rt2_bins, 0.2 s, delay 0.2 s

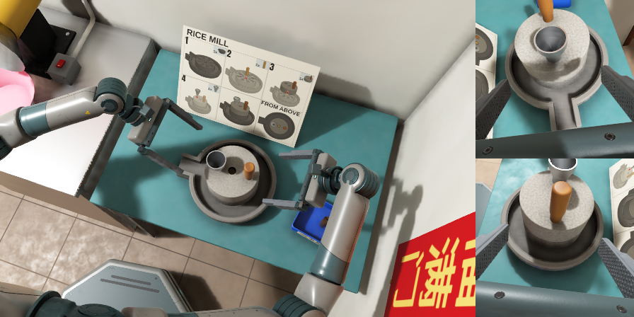R 524 -503 200, 12 70 -71, 99 -16 0, 128. L 567 -245 201, -12 -68 -73, -99 17 0, 128. Base. Camera 172 -479 1303, 33 8 -94, 19 -98 -1

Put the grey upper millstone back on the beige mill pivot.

1 128 128 128 128 128 128 0 128 128 128 128 128 128 0 128 128 128
